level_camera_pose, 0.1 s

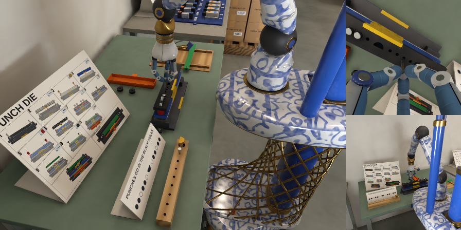R -27 545 824, 0 100 0, -20 0 -98, 6, tips 0 -11 146, 9 5 146, -10 6 146. Base. Camera 1530, 0 66 75, 100 0 0
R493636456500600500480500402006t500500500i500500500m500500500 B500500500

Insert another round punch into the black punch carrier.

R493636456499600499480499402000t500511494i486492491m515491491
